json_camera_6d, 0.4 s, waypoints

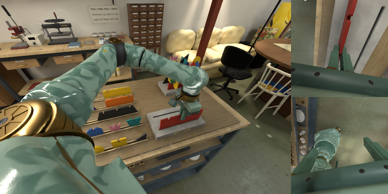R 413 230 83, 0 76 66, 69 47 -54, 110. L 172 91 528, 1 75 67, -30 -63 71, 6. Base. Head 46 41. Camera 521, 0 -76 -66
{"right": {"position": [0.413, 0.230, 0.083], "rotation": [0.719, -0.455, 0.525, 0.695, 0.471, -0.543], "gripper": 0.110}, "left": {"position": [0.172, 0.091, 0.528], "rotation": [-0.954, 0.203, -0.219, -0.299, -0.633, 0.714], "gripper": 0.006}, "base": [0.000, 0.000, 0.000], "head": [0.803, 0.715]}

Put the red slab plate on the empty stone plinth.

{"right": {"position": [0.413, 0.230, 0.083], "rotation": [0.719, -0.455, 0.525, 0.695, 0.471, -0.543], "gripper": 0.110}, "left": {"position": [0.171, 0.093, 0.535], "rotation": [-0.954, 0.176, -0.243, -0.299, -0.627, 0.719], "gripper": 0.000}, "base": [0.000, 0.000, 0.000], "head": [0.803, 0.715]}
